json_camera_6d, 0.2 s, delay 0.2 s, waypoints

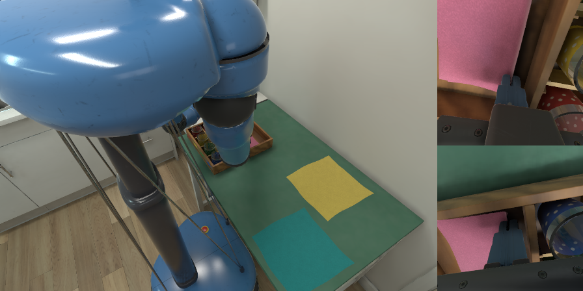R 108 15 1220, 9 69 72, -87 41 -28, 2. L 12 -106 1347, 9 69 72, -87 41 -28, 2. Base. Camera 920, -7 -70 -71
{"right": {"position": [0.108, 0.015, 1.220], "rotation": [0.487, 0.602, -0.633, -0.869, 0.406, -0.283], "gripper": 0.002}, "left": {"position": [0.012, -0.106, 1.347], "rotation": [0.487, 0.602, -0.632, -0.869, 0.409, -0.280], "gripper": 0.002}, "base": [0.000, 0.000, 0.000]}

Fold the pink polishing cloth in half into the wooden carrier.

{"right": {"position": [0.113, 0.013, 1.222], "rotation": [0.487, 0.602, -0.633, -0.869, 0.410, -0.279], "gripper": 0.013}, "left": {"position": [0.016, -0.108, 1.349], "rotation": [0.487, 0.603, -0.632, -0.868, 0.412, -0.276], "gripper": 0.015}, "base": [0.000, 0.000, 0.000]}
